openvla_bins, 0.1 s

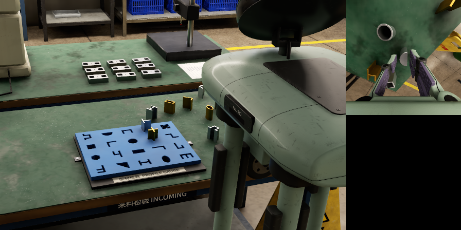R 415 33 1795, -4 90 44, 60 -33 73, 32. Base. Camera 851, 4 -90 -44

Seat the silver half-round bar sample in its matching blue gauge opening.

128 131 129 128 128 128 53 128 128 128
